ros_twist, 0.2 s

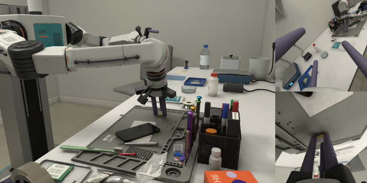R 765 -150 21, 0 34 -94, -87 -47 -17, 24. L 591 286 240, 75 -66 -7, -65 -70 -30, 116. Camera 1002 -919 327, -38 89 -27, 92 39 -2

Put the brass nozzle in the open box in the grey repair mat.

right_twist: {linear: {x: 0.030, y: -0.001, z: 0.089}, angular: {x: 0.01, y: -0.05, z: -0.26}}
right_gripper: {position: 0.021}
left_twist: {linear: {x: 0.002, y: -0.001, z: -0.001}, angular: {x: 0.00, y: 0.00, z: 0.00}}
left_gripper: {position: 0.116}
